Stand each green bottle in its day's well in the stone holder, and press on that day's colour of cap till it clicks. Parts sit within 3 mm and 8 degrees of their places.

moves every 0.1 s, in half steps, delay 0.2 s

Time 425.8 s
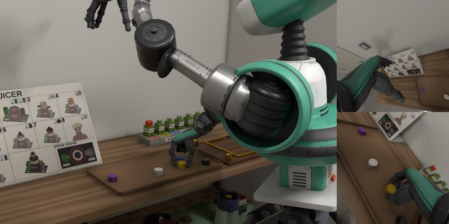C516 R520652632500600500409500543023t515526625i525565626m506564626r490540566l479539559e616573652 L461536602501600500587499451096t515512623i521394624m504394625r487393622l472396602e496537523

R488454542500506500500t502520494i498489497m500491497r500500497
R480448574500512500500r500500497l501500497
R472452598500516500500i498488497r500500497
R469458609500518500500r500500497l501501498
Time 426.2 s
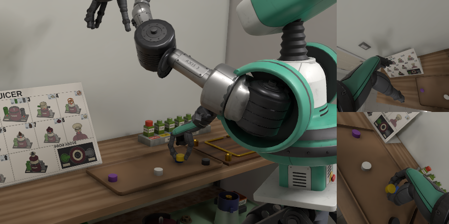C516 R518646637500600500411500545022t515528624i524565626m506564625r490540563l479539557e617571652 L461536602501600500587499451096t515512623i521394624m504394625r487393622l472396602e496537523

R468462611503520501500m499491497r500500497l500500498e484484504
R468466611503522501500
R469470613502524499500t503519494r500501497l500500498
R470472615502524499500
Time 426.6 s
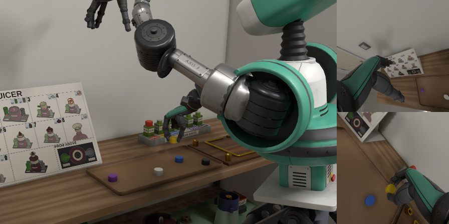C516 R512637659500600500417500556021t515528624i524565626m506563625r490540560l479540554e616568653 L461536602501600500587499451096t515512623i521394624m504394625r487393622l472396602e496537523

R468474616503522501500
R468478616503520501500r499501499l500501499
R469482613503518501500
R470486608503516501500
